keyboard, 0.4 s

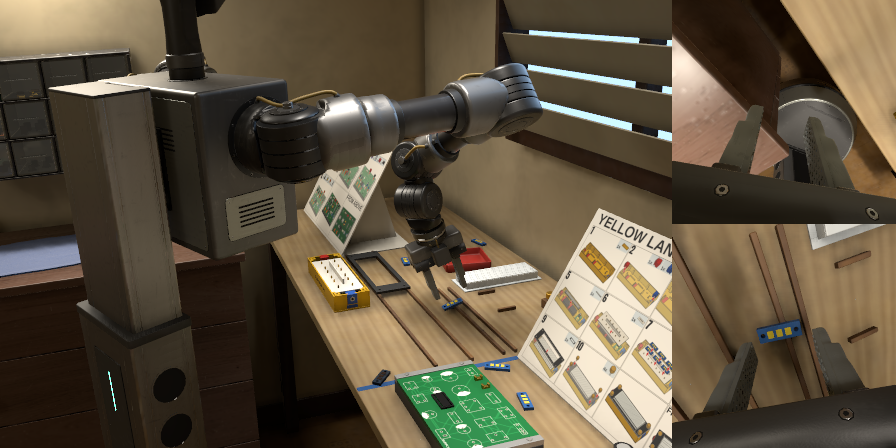R 202 594 1303, 30 95 10, 93 -31 18, 50. L -234 534 1644, 0 100 0, 81 0 -58, 37. Base. Camera 1415, -2 32 95, 100 6 0

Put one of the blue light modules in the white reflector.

R> d5 f24 w2
